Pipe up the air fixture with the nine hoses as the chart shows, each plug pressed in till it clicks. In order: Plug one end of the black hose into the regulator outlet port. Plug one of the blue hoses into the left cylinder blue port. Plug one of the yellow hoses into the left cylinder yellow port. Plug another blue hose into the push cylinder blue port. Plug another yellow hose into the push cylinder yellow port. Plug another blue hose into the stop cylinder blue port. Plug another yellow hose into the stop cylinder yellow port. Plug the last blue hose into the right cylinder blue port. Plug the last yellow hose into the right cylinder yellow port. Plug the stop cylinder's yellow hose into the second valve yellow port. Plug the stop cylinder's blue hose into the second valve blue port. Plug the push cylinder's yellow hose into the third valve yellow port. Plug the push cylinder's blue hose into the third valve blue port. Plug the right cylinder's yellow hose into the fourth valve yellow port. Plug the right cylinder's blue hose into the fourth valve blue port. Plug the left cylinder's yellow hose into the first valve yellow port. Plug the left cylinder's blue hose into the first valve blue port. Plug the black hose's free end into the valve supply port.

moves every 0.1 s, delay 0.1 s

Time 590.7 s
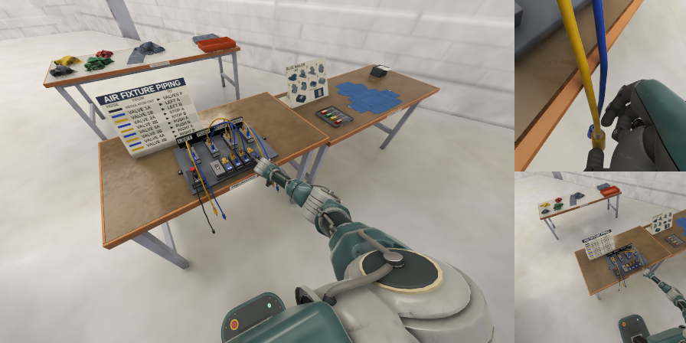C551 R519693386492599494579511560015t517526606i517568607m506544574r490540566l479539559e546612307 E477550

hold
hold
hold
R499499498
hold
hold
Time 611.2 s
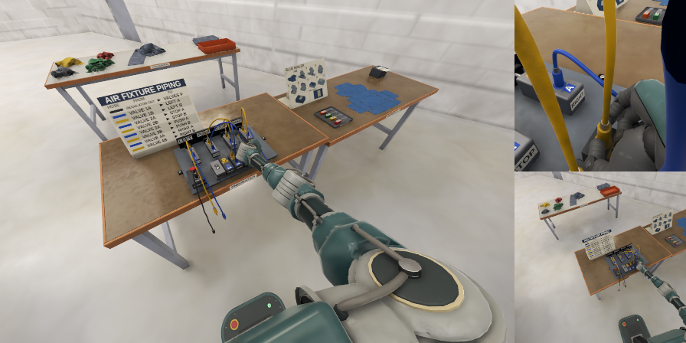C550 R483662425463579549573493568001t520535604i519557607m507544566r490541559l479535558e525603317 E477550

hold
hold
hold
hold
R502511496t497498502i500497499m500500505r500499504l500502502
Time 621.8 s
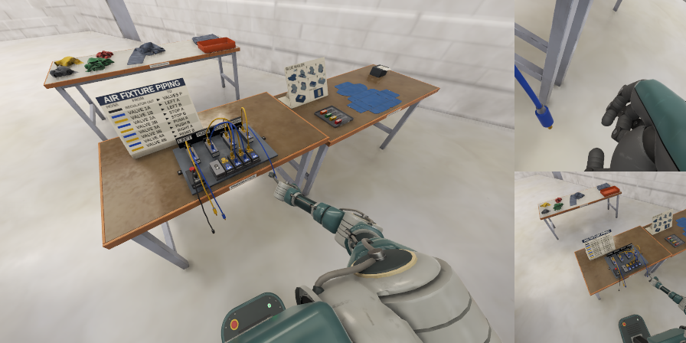C551 R538703374486598515582503558016t517525606i517569607m506543575r490540566l478539560e568618291 E477550

R484512529503499499500
R481514531503499499500
R484511525
R491505513
R497500504
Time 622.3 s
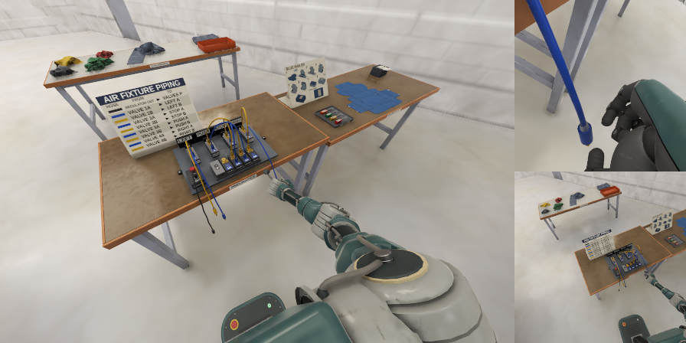C551 R531709386486597518581500558016t517525606i517569607m506543575r490540566l478539560e551619298 E477550

hold
hold
hold
hold
R500499498
R500499497
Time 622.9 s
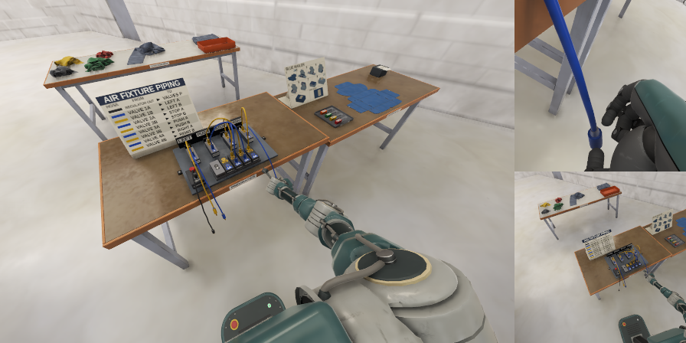C551 R530709388487597519581500558016t517525606i517569607m506543575r490540566l478539560e549619300 E477550

hold
hold
hold
R497499502t500504500i500496500
R495499505
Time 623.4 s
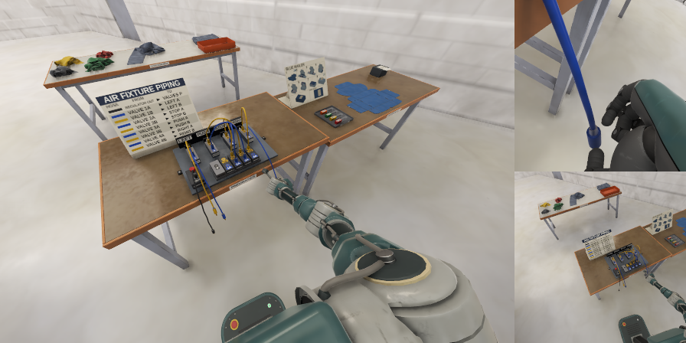C551 R530709387487597519581500558015t517525606i517569607m506543575r490540566l478539560e549619299 E477550

R496499504i500495500
Rt500502500i500495500
Rt500502500
R500499498t501502500i501495500
Rt501503500i501495500
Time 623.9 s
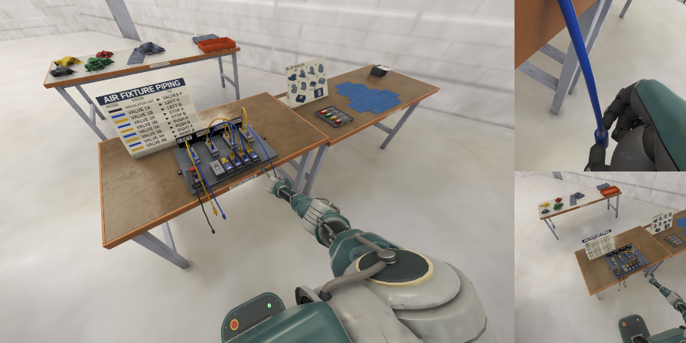C551 R529709389487597519581500558007t517531606i518562608m506543574r490540566l478539560e546618301 E477550

Rt500503500i500495500
Rt499500500i500499500
Rt501508496i502492495m500500498r500500498l501500498
Rt502518489i504484488m500500497r500500497
Rt504524485i505478484m500500497r500500497l501500497
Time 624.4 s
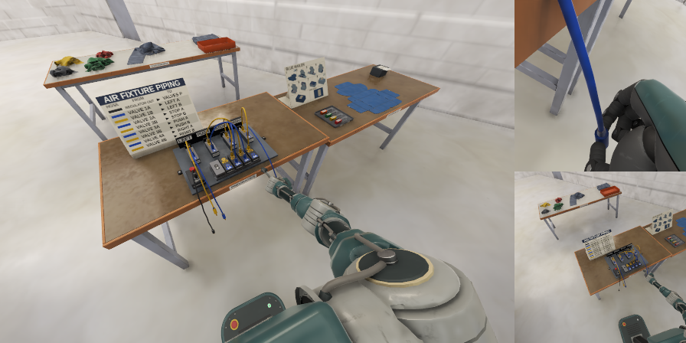C551 R529709389487597519581500558003t518533606i519558608m506543573r490540565l479539559e546618301 E477550

Rt503523486m500500497r500500497
Rm500500497r500500497l501500497
Rt501521487i505480486m500500497l502497500
hold
hold
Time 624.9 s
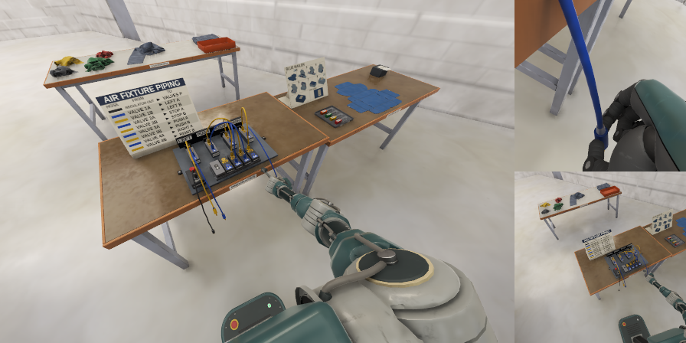C551 R529709389487597519581500558002t520534606i518558608m506544568r490540561l480538556e546618301 E477550

hold
hold
hold
hold
hold
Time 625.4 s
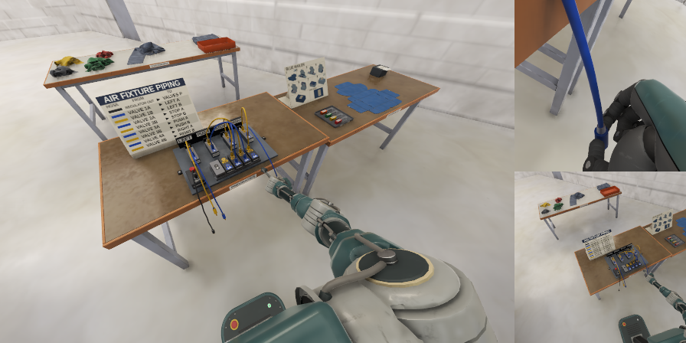C551 R529709389487597519581500558001t520534606i518558608m506544568r490540561l480536557e546618301 E477550

hold
hold
hold
hold
hold
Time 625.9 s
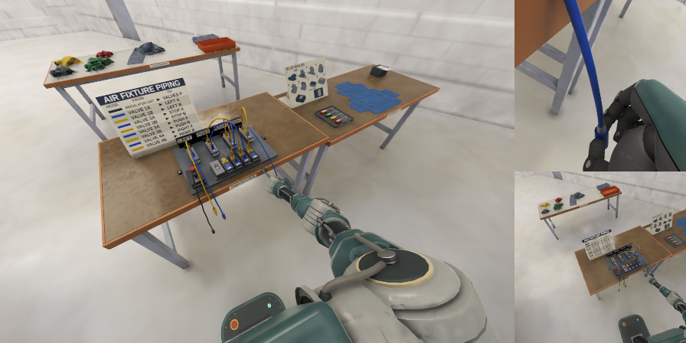C551 R529709389487597519581500558001t520535606i518558608m506544568r490540561l480536557e546618301 E477550

R500479498
R501458496e537495495
R502449495501500500500e539491496
R501450495e532490498
R498451496501499501500
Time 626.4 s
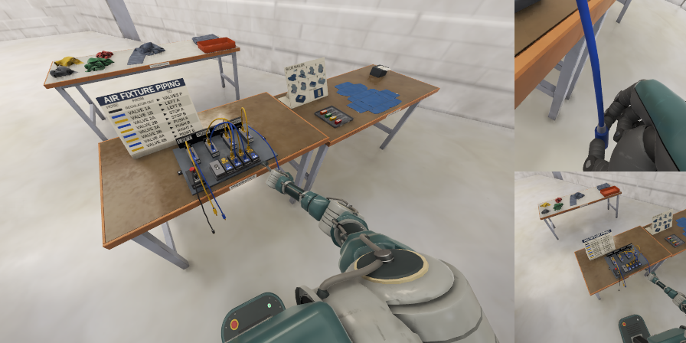C551 R530693388487597520581499558001t520535606i518558608m506544568r490540561l480536557e558617299 E477550

R496451497502499502500
R493451497504499504500
R491451498506498505500
R489452499507497505500e519489500
R487453499508497506500e517488501
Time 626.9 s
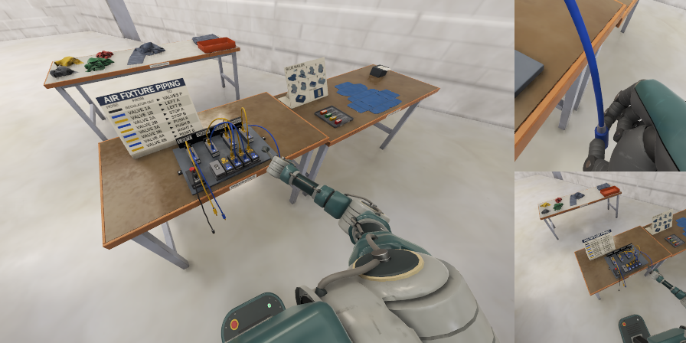C551 R527667387480594526580500560001t520535606i518558608m506544568r490540561l480536557e571612297 E477550

R484455501508497507500
R481458503508497507500
R474464509508497506500
R468471515508497506500
R464480520508497506500
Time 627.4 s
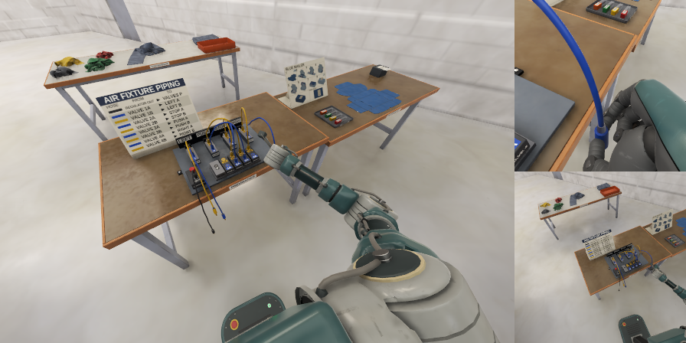C551 R515645391468587538576500564001t520535606i518558608m506544568r490540561l480536557e574608299 E477550

R463488522507498506500e473503514
R464499525506498505500e469502515
R467509528505498504500e465503513
R473521528503499502500e463503512
R479527525e465501511
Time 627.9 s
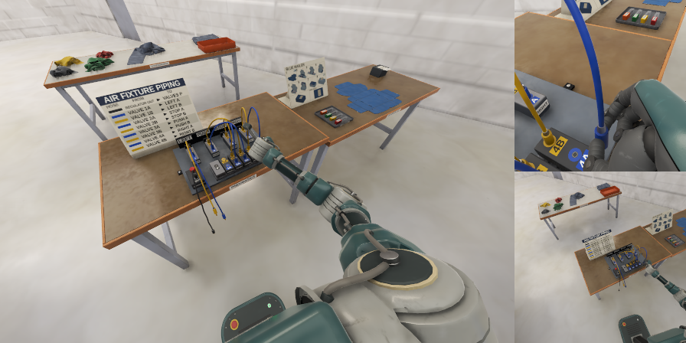C551 R496643405458579545574500568001t520535606i518558608m506543568r490540561l480536557e559610306 E477550

R489518514
R497506503
hold
hold
hold
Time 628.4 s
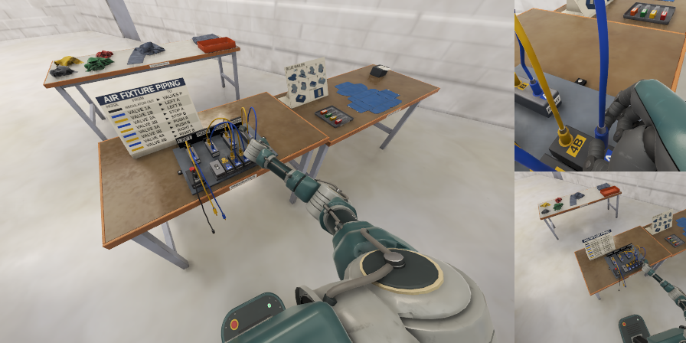C551 R492650410458578546574500567001t520534606i518558608m506543568r490540561l480536557e550610308 E477550

hold
hold
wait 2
R499500499
R497505501503500497500
R494510503505500494500
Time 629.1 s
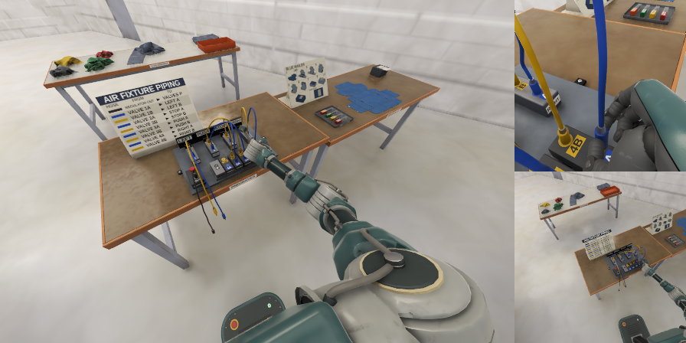C551 R492650411459578547574499567001t520534606i518558608m506543568r490540561l480536557e549610308 E477550

R493511502505500494500
R495509500503500496500
R498505499
hold
hold
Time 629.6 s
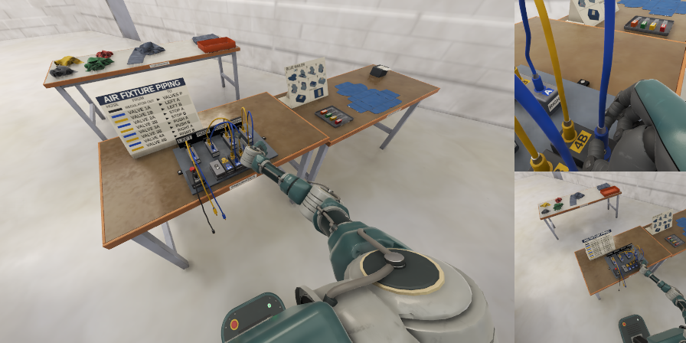C551 R491655412464578551573490567001t520534606i518558608m506543568r490540561l480536557e545611308 E477550

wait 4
R500502499501500499500
R500505499501500498500
R500506499
R500505499
R500505499
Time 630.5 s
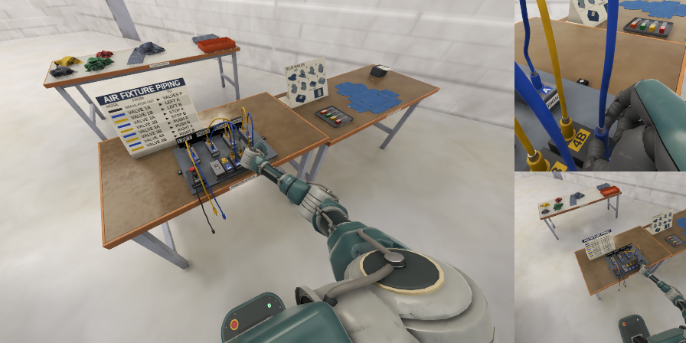C551 R491657412466578552573488567001t520534606i518558608m506543568r490540561l480536557e544612308 E477550

R500506498
R500507498
hold
R500505498
R500504498
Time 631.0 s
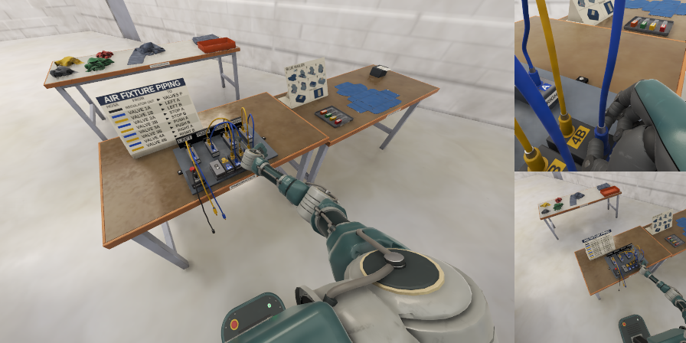C551 R491659413465578552573488567001t521534606i518558608m506543568r490540561l480536557e543612308 E477550

hold
R500505497
R500506498
hold
hold
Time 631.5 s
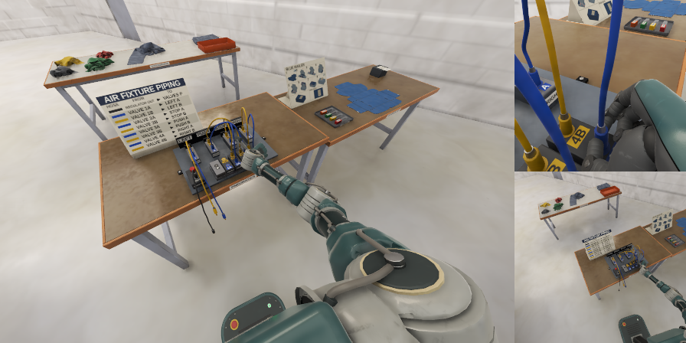C551 R491659413465578552573488567001t521534606i518558608m506543568r490540561l480536557e543612308 E477550

hold
R500508497501500499500
R500511497
R500513497501500499500
R500515496
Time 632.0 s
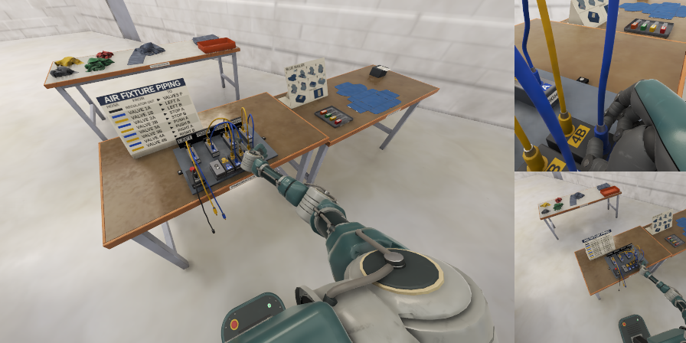C551 R491660413466577554573486567001t522534606i518558607m506543568r490540561l480536557e542613308 E477550

R500516496
R500517496
R500515497
R500517497
R500519496
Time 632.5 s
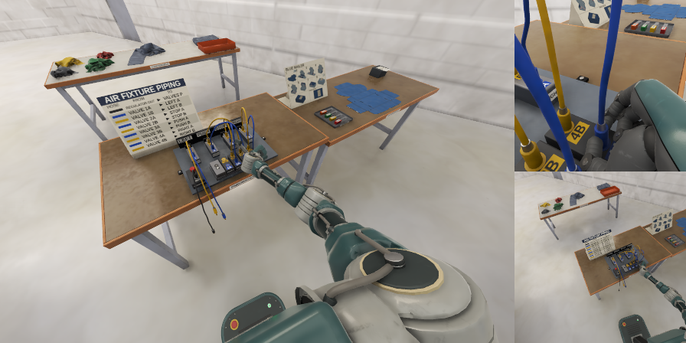C551 R491661414466576555573485567001t524535605i518558607m506543568r490540561l480536557e541613309 E477550

R500519496
R501519497
hold
hold
R500510497t497516491i504482489
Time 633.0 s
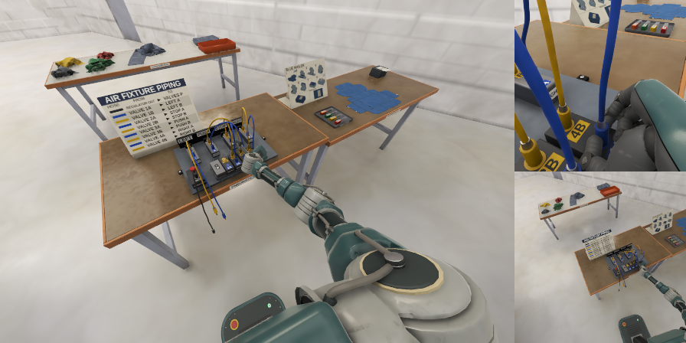C550 R491662414466576555573485567000t525536604i518558606m506543568r490540561l480536557e541613309 E477550

R500503497t498507497i502492496l500500501
R500501497t500499500i500499500l500500501
Rt500499500i500501500l501500500
R500501497t500498500i499502500l501500500
R501500496t500497501i500502500
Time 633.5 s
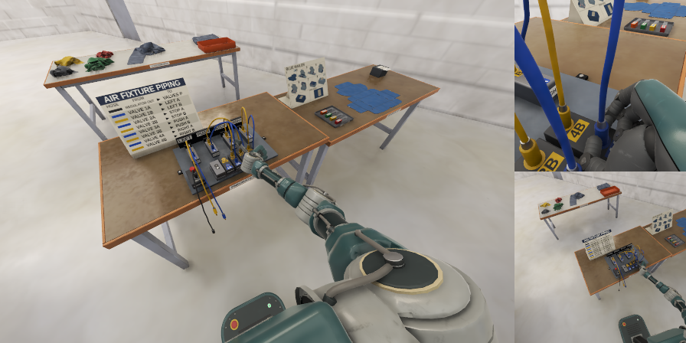C551 R491662413466577554573486567002t525534604i518560607m506543568r490540561l480536557e542613307 E477550

R505497493t499495501i499504500r500500501
R509492487t497491503i499508500m500500502r500500502l500501501
R516481478499500501500t494494502i499506501m500500505l499502502
R521471471498500502500t494497501m500500505r500500502e542499488
R522465467497500504500i500501500r500500502e545495488
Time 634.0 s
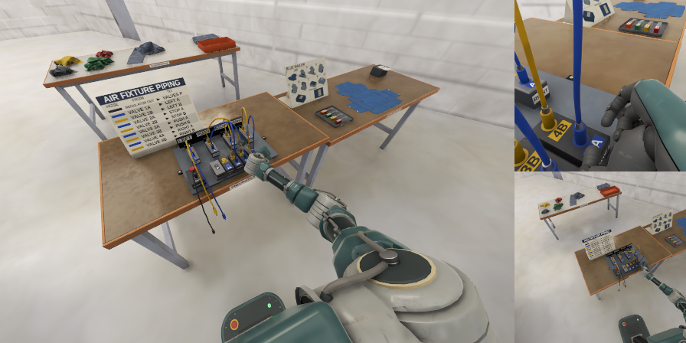C551 R497657405465578553573487567015t521526606i517568608m506543571r490540563l479538558e550615303 E477550

R520465465496500505500t498500500m500500502r500500502l500501501e542494488
R515468462495499505500r500500502e537493488
R508472459493499504500t499500500e531493489
R494482457492498502500e517496492
R481493456491496499500e503502495
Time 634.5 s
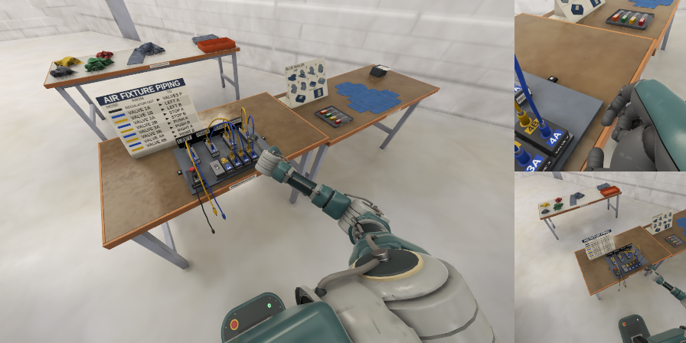C551 R504641385459579545574499568015t517526606i517568607m506543574r490540566l479539560e571612297 E477550

R472502457490495497500e492506498
R467508458490495496500e484509500
R465510460490495496500e480510501
R465510460491495496500e477511501
R466510460491494495500e476511500
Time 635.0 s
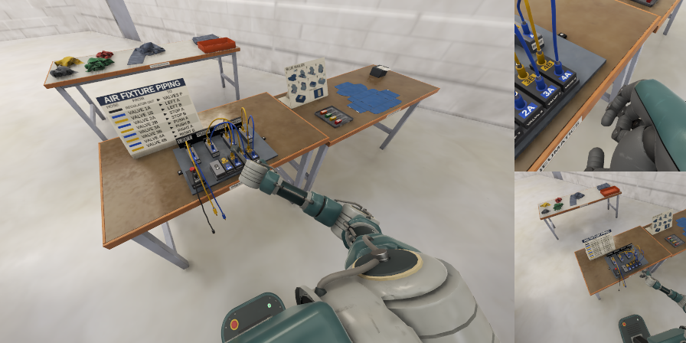C551 R490644362461588527568507573015t517526606i517568607m506543574r490540566l479539560e567616296 E477550

R466509460491494495500e474510500
R466509460491495496500e472510499
R467511460491495496500e471510497
R467513461491495495500e470510496
R469517464491495495500e471509494
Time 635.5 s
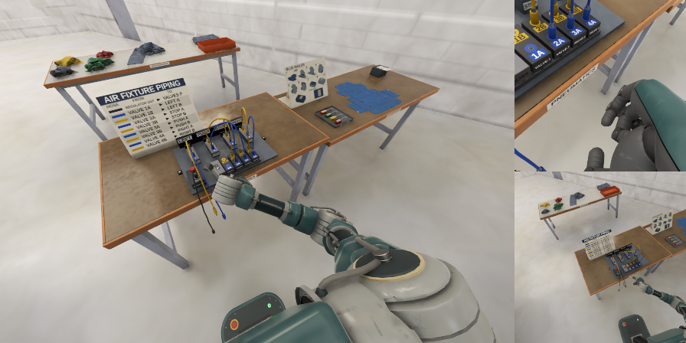C551 R472649340467594509561514578015t517526606i517568607m506543574r490540566l479539560e552622295 E477550

R475529473493496497500e479509491
R482541483495498498500e488508489
R489548494e493507489
R493551502e495506490
R494551508e493505493
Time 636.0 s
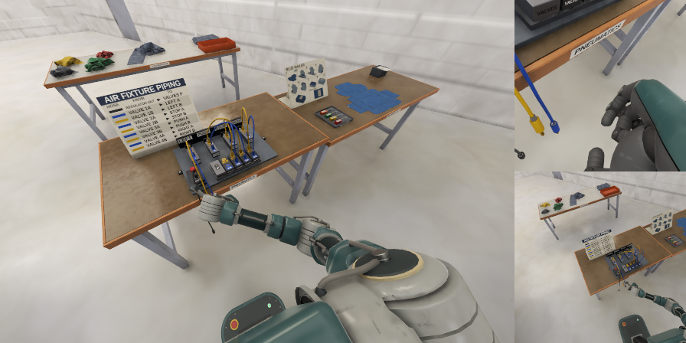C551 R462669331472596498558519579015t517526606i517568607m506543574r490540566l479539560e542626290 E477550

R493546511e490503496
R495528507
R498509502
hold
hold
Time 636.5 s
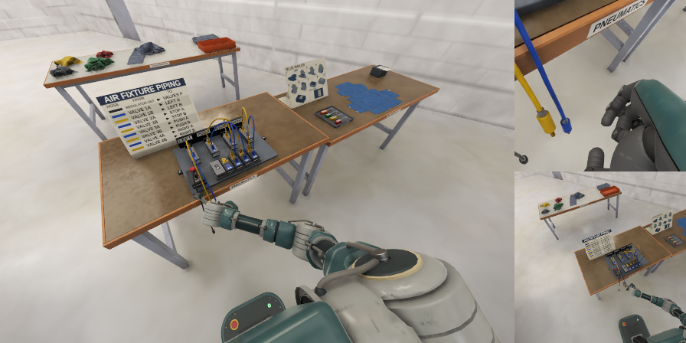C551 R460685334471596498558519579015t517526606i517568607m506543574r490540566l479539560e538628288 E477550

hold
R490505510493498499500
R479511519487496498500
R471514521487497498500
R473514517491498499500
